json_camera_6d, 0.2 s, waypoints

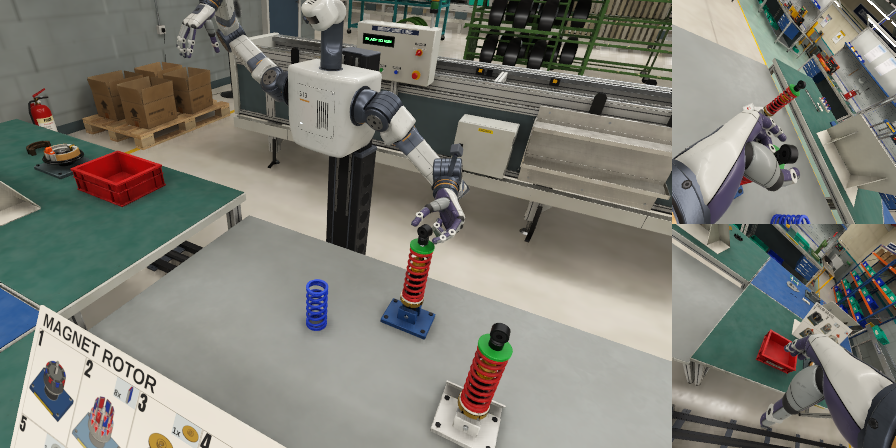R -436 -565 1335, -4 84 54, -60 42 -69, 96, tips 15 -12 123, 21 106 124, 4 106 125, -13 107 122, -28 104 102. L 205 15 916, -77 49 -40, -63 -62 46, 30, tips 15 -16 125, 16 -77 125, 7 -43 71, -10 -40 63, -22 -39 57. Base. Camera 783, 4 -84 -55
{"right": {"position": [-0.436, -0.565, 1.335], "rotation": [0.801, 0.354, -0.483, -0.597, 0.415, -0.686], "gripper": 0.096, "thumb": [0.015, -0.012, 0.123], "index": [0.021, 0.106, 0.124], "middle": [0.004, 0.106, 0.125], "ring": [-0.013, 0.107, 0.122], "little": [-0.028, 0.104, 0.102]}, "left": {"position": [0.205, 0.015, 0.916], "rotation": [0.027, -0.613, -0.790, -0.633, -0.622, 0.461], "gripper": 0.030, "thumb": [0.015, -0.016, 0.125], "index": [0.016, -0.077, 0.125], "middle": [0.007, -0.043, 0.071], "ring": [-0.010, -0.040, 0.063], "little": [-0.022, -0.039, 0.057]}, "base": [0.000, 0.000, 0.000]}

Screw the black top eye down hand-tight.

{"right": {"position": [-0.437, -0.565, 1.335], "rotation": [0.801, 0.354, -0.482, -0.597, 0.416, -0.686], "gripper": 0.096, "thumb": [0.015, -0.012, 0.123], "index": [0.021, 0.106, 0.124], "middle": [0.004, 0.106, 0.125], "ring": [-0.013, 0.107, 0.122], "little": [-0.028, 0.104, 0.102]}, "left": {"position": [0.204, 0.015, 0.914], "rotation": [-0.298, -0.491, -0.818, -0.604, -0.566, 0.560], "gripper": 0.030, "thumb": [0.015, -0.016, 0.125], "index": [0.016, -0.078, 0.125], "middle": [0.006, -0.043, 0.074], "ring": [-0.010, -0.040, 0.065], "little": [-0.022, -0.039, 0.059]}, "base": [0.000, 0.000, -0.001]}
